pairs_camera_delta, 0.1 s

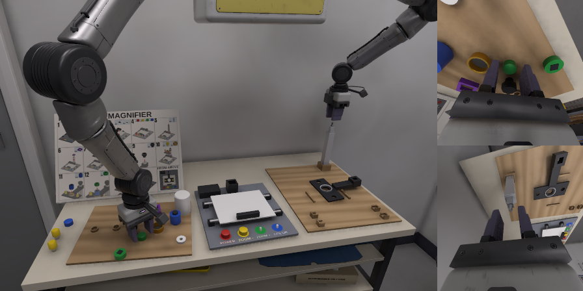R 472 -122 1096, -1 91 41, 17 40 -90, 30. L -227 251 781, -1 91 41, -73 27 -63, 41. Base. Camera 584, 1 -91 -41

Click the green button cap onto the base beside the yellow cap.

R: position x=+0 y=+0 z=+0 | L: position x=+0 y=+11 z=+6 rotation rx=+0.0 ry=-0.1 rz=+0.0 grip=-5 | base forward=+0 left=+0 turn_left=+0.0
